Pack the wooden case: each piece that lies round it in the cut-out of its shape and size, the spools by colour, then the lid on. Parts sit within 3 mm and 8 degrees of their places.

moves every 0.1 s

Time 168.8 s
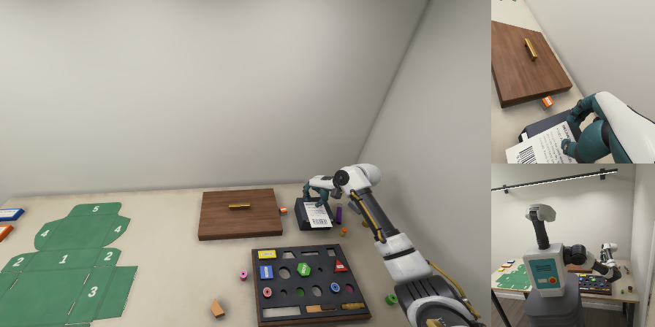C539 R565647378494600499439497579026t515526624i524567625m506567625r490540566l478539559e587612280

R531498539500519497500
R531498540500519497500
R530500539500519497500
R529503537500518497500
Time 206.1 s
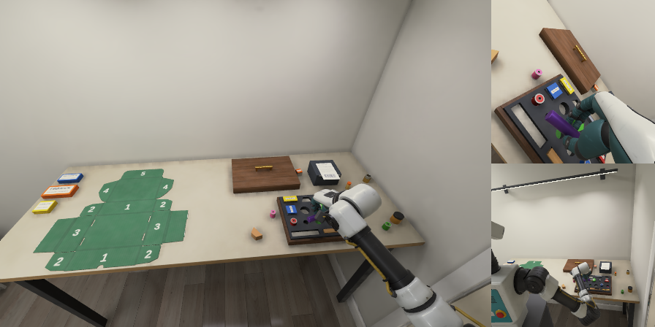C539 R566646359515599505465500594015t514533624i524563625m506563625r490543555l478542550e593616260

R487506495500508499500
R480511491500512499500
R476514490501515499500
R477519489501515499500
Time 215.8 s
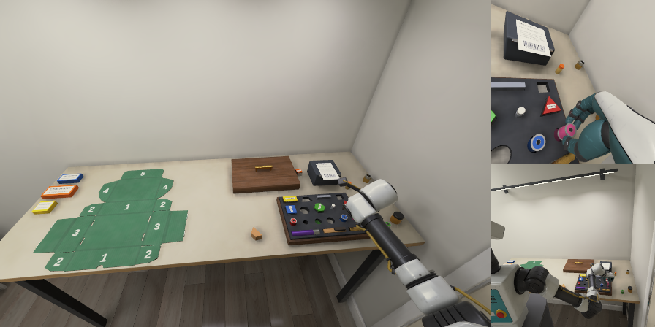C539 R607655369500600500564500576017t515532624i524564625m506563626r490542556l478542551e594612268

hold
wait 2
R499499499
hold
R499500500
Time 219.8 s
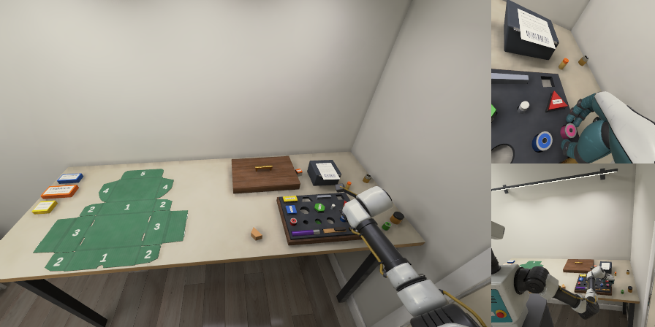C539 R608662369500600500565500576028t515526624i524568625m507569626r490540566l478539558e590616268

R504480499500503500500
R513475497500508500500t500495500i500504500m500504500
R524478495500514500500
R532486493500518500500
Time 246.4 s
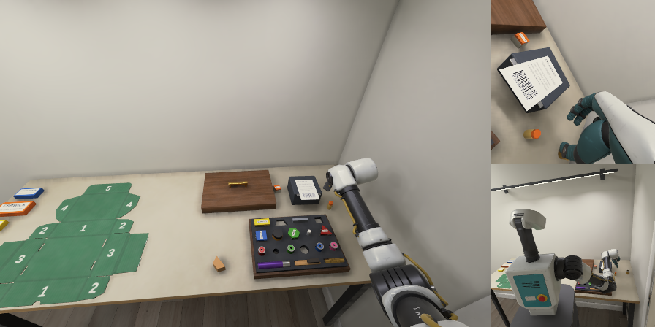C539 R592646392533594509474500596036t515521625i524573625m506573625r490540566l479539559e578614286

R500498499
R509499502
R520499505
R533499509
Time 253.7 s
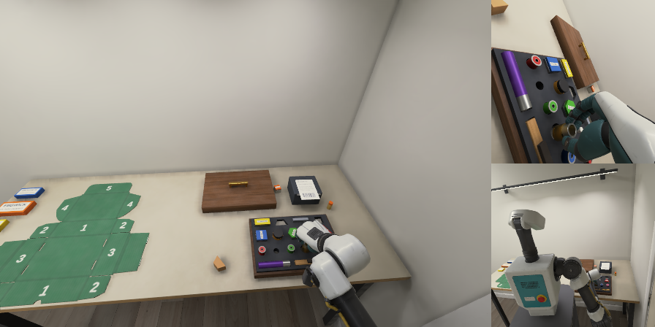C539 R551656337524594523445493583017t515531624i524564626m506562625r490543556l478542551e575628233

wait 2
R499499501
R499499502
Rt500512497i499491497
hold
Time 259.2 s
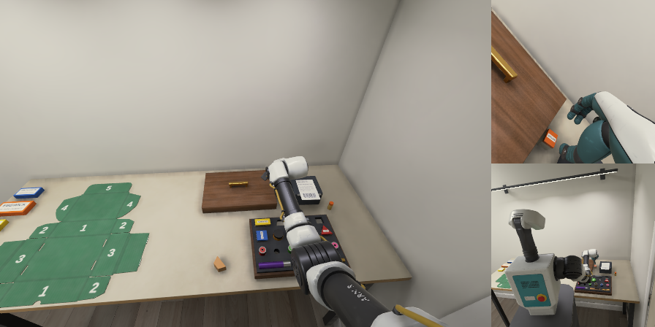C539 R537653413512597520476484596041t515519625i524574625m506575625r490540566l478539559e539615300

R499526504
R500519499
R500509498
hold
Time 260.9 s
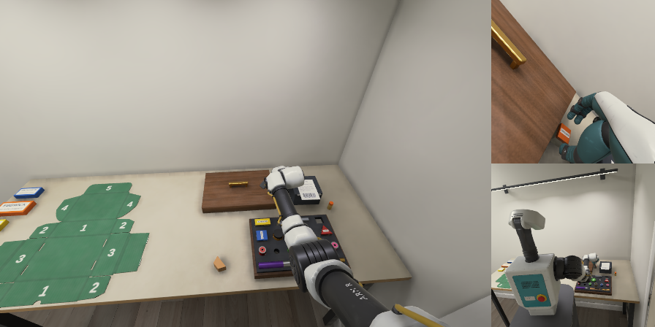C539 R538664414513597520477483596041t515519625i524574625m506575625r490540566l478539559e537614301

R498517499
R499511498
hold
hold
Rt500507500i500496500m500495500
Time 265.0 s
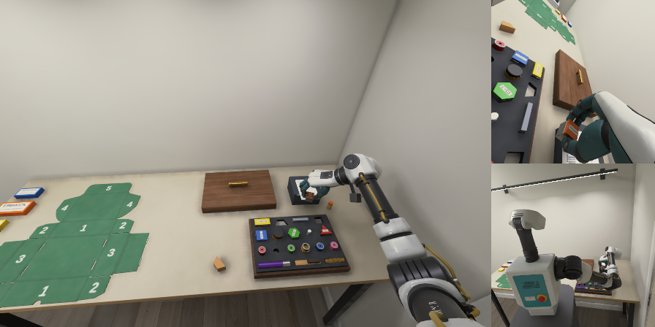C539 R563645380491598518405486529023t516529624i523567625m506567625r490543556l478542551e587607288

R516499478501481501500t500511497i500495498m500494498
R515502479501482501500t500510498i500496499m500495499
R514507480501483501500t500509497m500495498
R512515482501486500500
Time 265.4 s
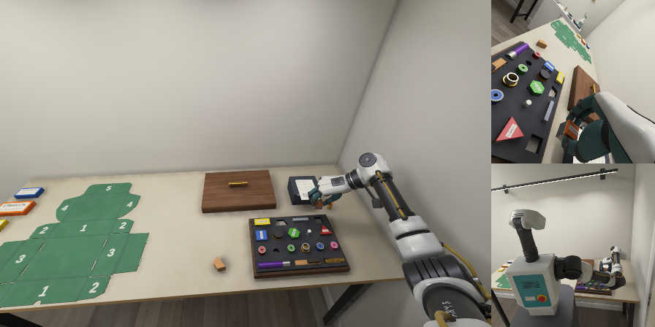C539 R569646371485598516401484504023t515529625i524567625m506567626r490543556l478542551e591604287

R509522486501489500500
R505526490501492500500
R502525495
R500518498
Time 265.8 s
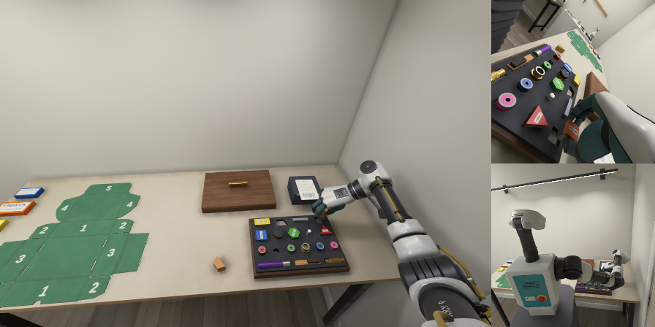C539 R572655367483597516402484492023t515528624i524567625m506567625r490543556l478542551e589605288

R499508499
hold
hold
R499499498
R499500498
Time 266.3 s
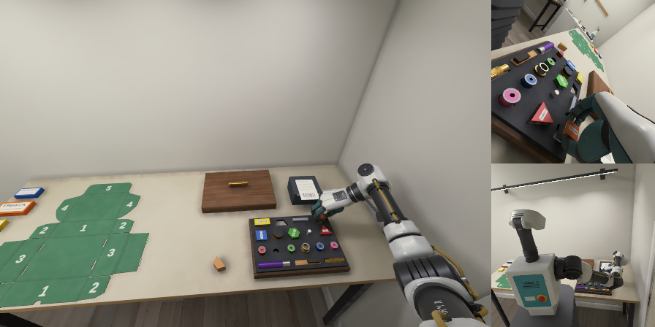C539 R572659367483597516402484492023t515528624i524567625m506567625r490543556l478542551e588606288

R499500498
R499500498
R499501498
R499502499
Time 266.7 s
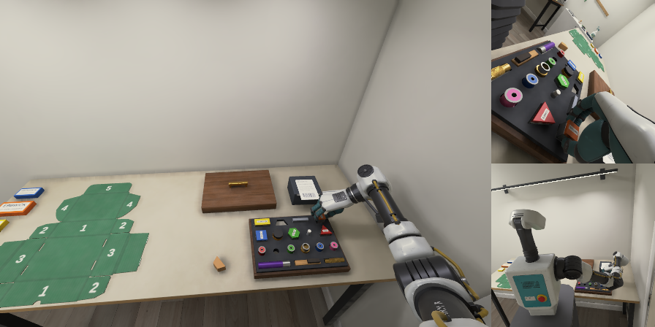C539 R572660367483597516402484492023t515528624i524567625m506567625r490543556l478542551e588606288

R499501499
R499500499t501509498
hold
hold
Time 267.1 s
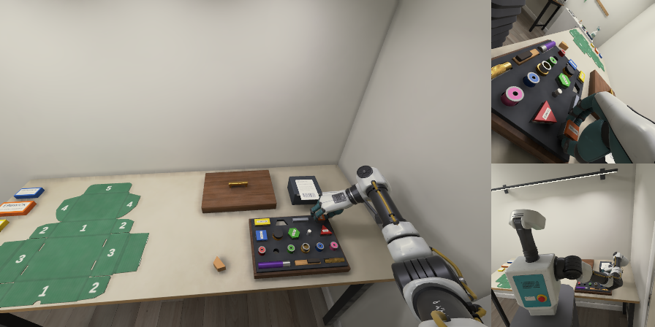C539 R572661367483597516402484492024t515528624i524567625m506567625r490543556l478542551e587607288

hold
R499500499
R499501499t501507499i499497499m500497499
Rt500502500i500499500m500499500
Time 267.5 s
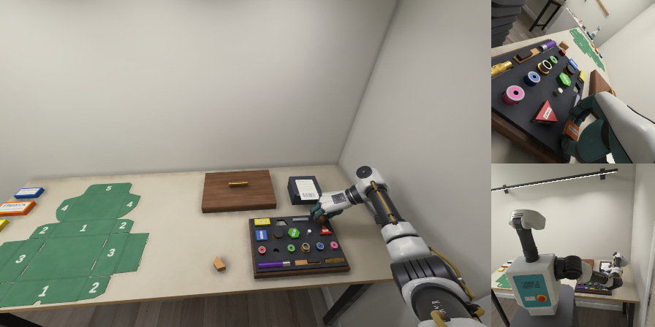C539 R572662367483597516402484492024t515528624i523567625m506567625r490543556l478542551e587607288

Rt500499500i500501500m500501500
Rt500497500i500503500m500503500
Rt500497500i500504500m500503500
hold
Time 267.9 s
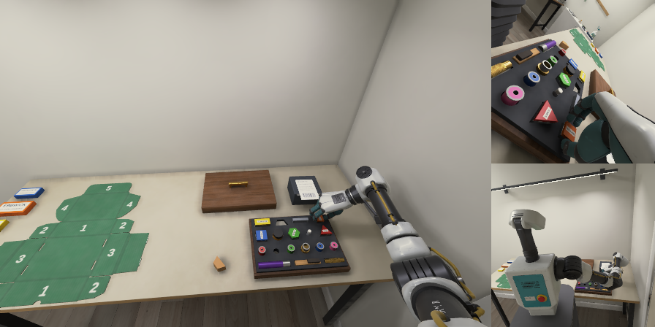C539 R572662367483597516402484492029t515526624i524570625m506570626r490543556l478542551e587607288

Rt500497500i501500500
Ri500499500
hold
Rt500498500
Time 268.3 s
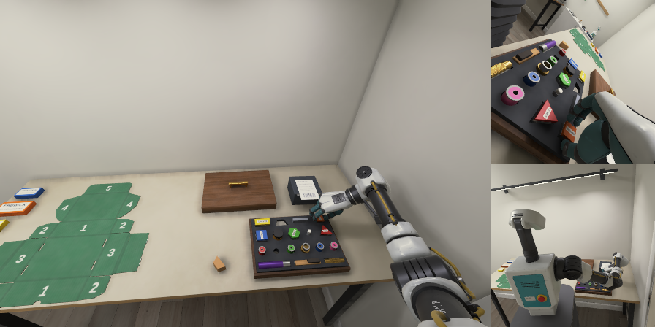C539 R572662367483597516402484492030t515525624i524570625m506570626r490543556l478542551e587607288

Rt500498500
Rt500498500
Rt500498500
hold
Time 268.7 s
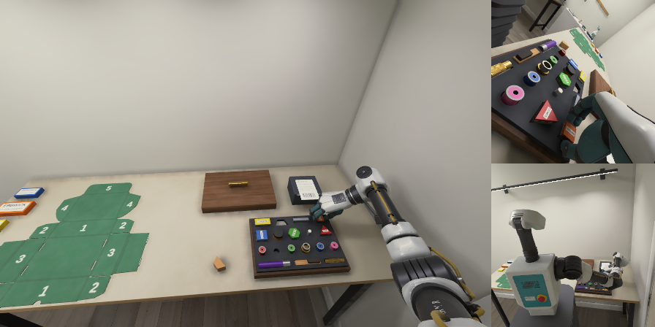C539 R572662367483597516402484492031t515524624i524570625m506570626r490543556l478542551e587607288

hold
R500489500500501500500
R501477501499503500500
R504469504497509500500r500498502l500499501
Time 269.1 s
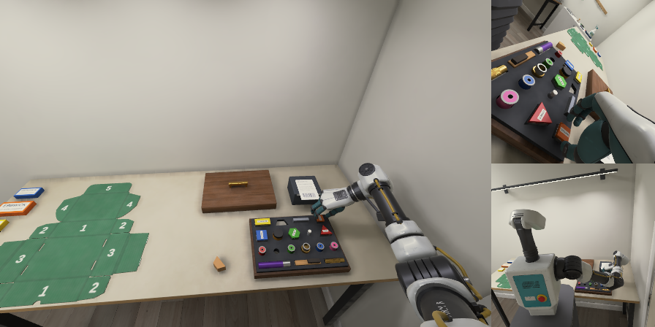C539 R573656367484598515401484496032t515523624i524570625m506570626r490543556l478542551e589606287

R505470507496515501500t500501500r500497507l501497507
R507477509495518501500t500503500i500499500m500498499r500498509l501498508
R508484510495520501500t500501500i500500501m500499499r500500507
R508490510495520500500i500500501
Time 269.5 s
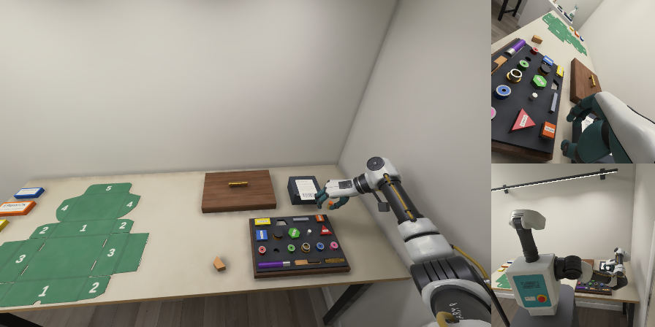C539 R576649372486598512404484522030t515525624i524570626m506569625r490540565l479539559e594602286

R508492510495520499500i500501500l500500501
R508493510495520499500i500500499r500500501
R508495510496520499500
R508497510496520500500m500501501
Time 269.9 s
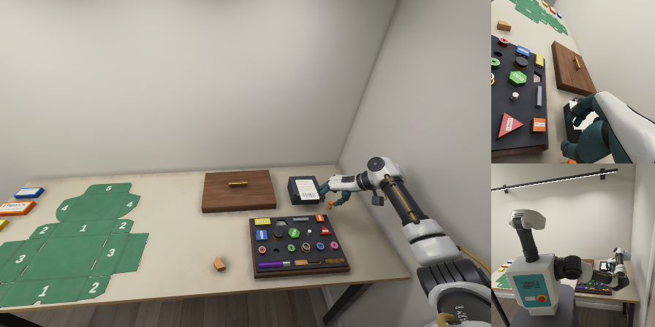C539 R580647376490599509414487549031t515524624i524570625m506569625r490540566l479539559e596602284

R508498510496520499500
R508498510497520499500
R507498510497520499500
R508498510497520498500
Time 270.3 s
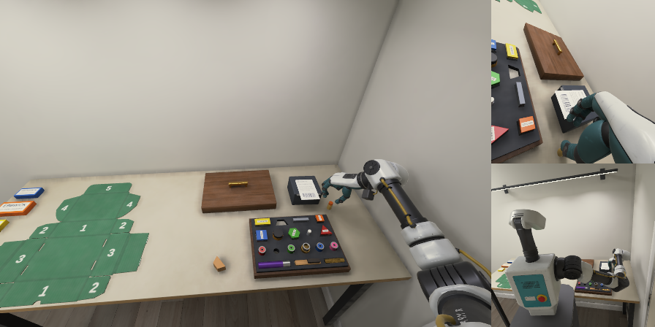C539 R583647380493600506430491571031t515524624i524570625m506570626r490540566l479539559e596602283

R507498510496520498500
R507499510497519498500
R507500509497519498500
R507502509498518498500
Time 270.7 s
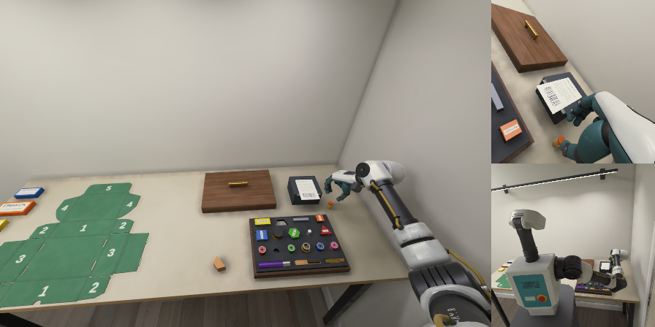C539 R587647384497600502452496587031t515524624i524570625m506570626r490540566l479539559e593605283

R506504508498517498500
R506509508498515498500
R505514507498514498500
R503520504499510498500
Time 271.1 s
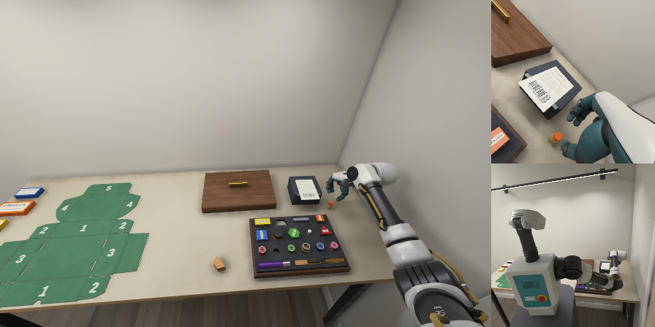C539 R590652388499600500471500596031t515524624i524570625m506570626r490540566l479539559e588608286

R501522501500505499500
R500516500
hold
R499499499500500499500
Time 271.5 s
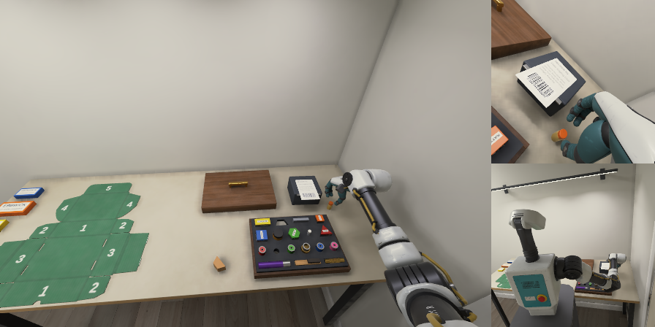C539 R590658388500600500473500596031t515524624i524570625m506570626r490540566l479539559e584610286

hold
hold
R498505499
R498512499
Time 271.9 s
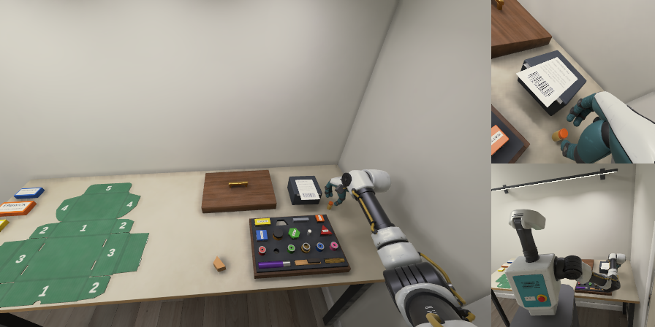C539 R590660388500600500473500596031t515524624i524570625m506570626r490540566l479539559e584611286

R498515499
R499513499500501500500
R499508499
hold
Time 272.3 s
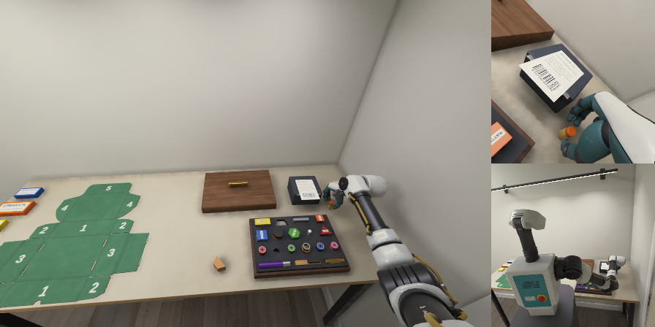C539 R590665388500600500474500597031t515524624i524570625m506570626r490540566l479539559e581612287

hold
Rt500504500i500496500m500494499
hold
Ri500496500m500495500
Rt500503500i500496500m500496500
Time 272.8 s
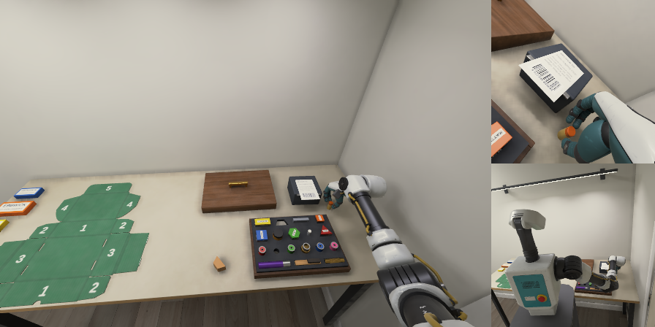C539 R590665388500600500474500597024t515527624i524566625m506565625r490540566l479539559e581612287

Rt500503500i500496500m500496500
Rt500503500i500496500m500495500
Rt500503500i500496500m500495500
Rt500503500i500496500m500495500
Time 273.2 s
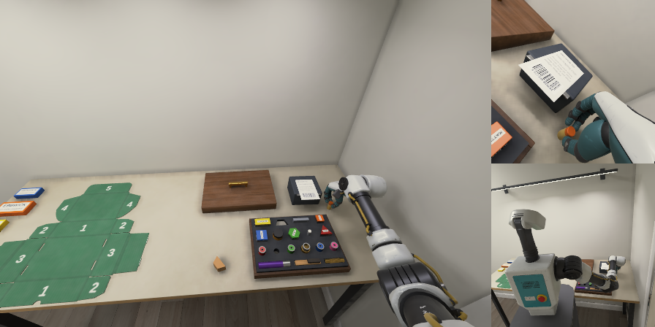C539 R590665388500600500474500597015t515531624i524561625m506559625r490540566l479539559e581612287

Rt500504500i500496500m500495500
Rt500499500i500495500m500501500
Ri500495500m500501499
Rt500504499i499500500m500497499
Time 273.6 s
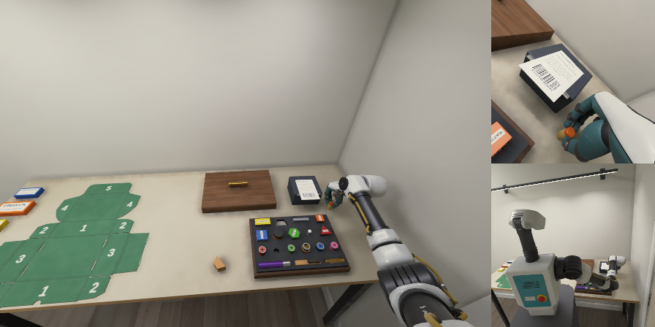C539 R590665388500600500474500597013t515530625i524557626m506558625r490540566l479539559e581612287

Rt501510498i499499499m500494499r500500498l500500499
Rm500495499r500500497l500500497
Ri500497499l501500497
Rt500509498m500495498r500500497
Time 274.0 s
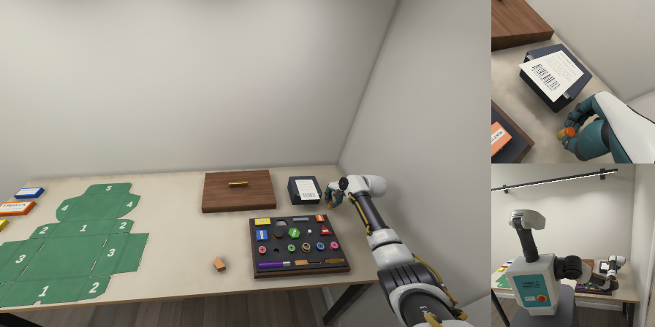C539 R590665388500600500474500597010t516532624i524558625m506557626r490540563l479539557e581612287

Rt500510497i499496498r500500497l501501498
Rm499494497l500500498
Rr500500497l500500498
Rl500500498
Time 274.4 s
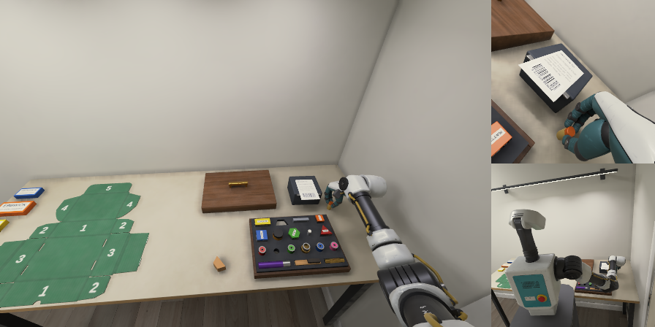C539 R590665388500600500474500597010t516533624i524558625m506556625r491540560l479540554e581612287

R499492499r500501497l500501498
R499480499
R498464498500499500500
R495452495500498500500r499501498l500501498
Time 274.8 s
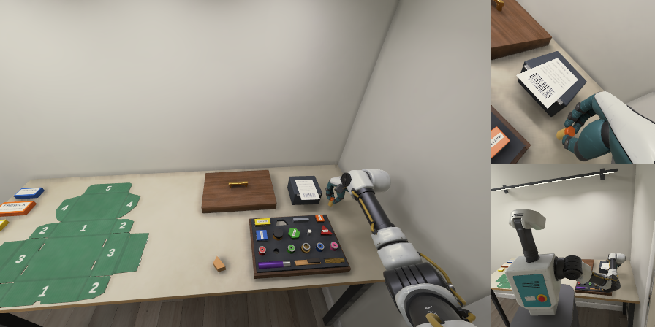C539 R590656388500600500473500596010t516533624i524558625m506556625r491541558l479541553e584611286

R488450489500494500500
R477457480500488500500t500511497i499495499m500494497r499501499
R467472473500484500500t500512497m500493497r500502499
R462484469500482501500t500513496i499494498
